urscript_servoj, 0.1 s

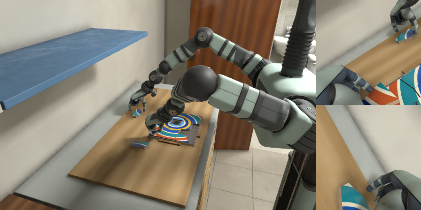R joints 121 22 8 80 3 -5 -27, 640 -293 45, 0 0 -100, 100 9 0, 40, tips 13 4 105, 13 75 105, 6 36 62, -9 34 55. L joints 115 6 56 102 36 19 4, 510 -77 75, -4 -34 -94, -99 12 -1, 15, tips 12 -20 104, 13 -58 105, 5 -38 53, -8 -35 47. Torso joints 720. Base. Camera 370 782 639, 13 -88 -46, -99 -15 0
servoj([2.1139, 0.3834, 0.1424, 1.4000, 0.0489, -0.0929, -0.4704]) # right
rq_move(130) # right
set_thumb([0.013, 0.004, 0.105]) # right
set_index([0.013, 0.075, 0.105]) # right
set_middle([0.006, 0.036, 0.062]) # right
set_ring([-0.009, 0.034, 0.055]) # right
servoj([2.0126, 0.0966, 0.9795, 1.7803, 0.6345, 0.3362, 0.0765]) # left
rq_move(207) # left
set_thumb([0.012, -0.020, 0.104]) # left
set_index([0.013, -0.058, 0.105]) # left
set_middle([0.005, -0.038, 0.053]) # left
set_ring([-0.008, -0.035, 0.047]) # left
set_torso([0.720])
set_base([0.000, 0.000, 0.0000])

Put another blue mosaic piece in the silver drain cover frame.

rq_move(131) # right
servoj([2.0564, 0.0211, 1.0393, 1.9625, 0.7996, 0.4503, 0.3699]) # left
rq_move(254) # left
set_thumb([0.014, -0.034, 0.101]) # left
set_index([0.015, -0.045, 0.102]) # left
set_middle([0.005, -0.037, 0.054]) # left
